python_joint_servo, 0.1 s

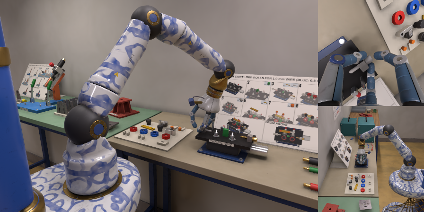R joints 11 34 -23 94 32 70 -76, 499 -136 69, 0 35 -94, 87 47 17, 22, tips 0 -20 144, 14 8 144, -18 10 145. Torso joints 502. Base. Camera -300 -450 389, 82 52 -26, 53 -85 -2
arm.servo_j([0.183, 0.586, -0.397, 1.632, 0.558, 1.220, -1.326])
arm.gripper.move(0.022)
arm.move_thumb(0.000, -0.020, 0.144)
arm.move_index(0.014, 0.008, 0.144)
arm.move_middle(-0.018, 0.010, 0.145)
torso.move(0.502)
base.move(0.000, 0.000, 0.000)

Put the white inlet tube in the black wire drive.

arm.servo_j([0.183, 0.584, -0.398, 1.631, 0.556, 1.223, -1.324])
arm.gripper.move(0.025)
arm.move_thumb(0.000, -0.023, 0.146)
arm.move_middle(-0.020, 0.011, 0.145)
